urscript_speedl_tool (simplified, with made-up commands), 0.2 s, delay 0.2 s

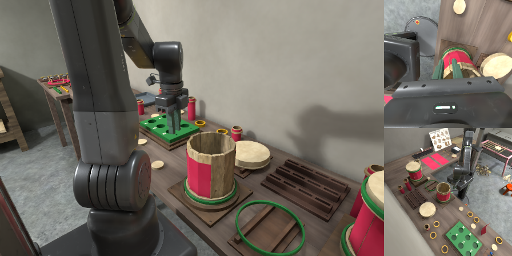R -62 316 641, 1 100 -1, 53 0 85, 19. Base. Camera 1401, -1 44 90, 100 2 0

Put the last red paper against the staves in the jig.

speedl(in_tool([0.246, 0.156, 0.053, -0.01, -0.01, -0.90]), a=5)
rq_move(210)
set_base([0.000, 0.000, 0.00])
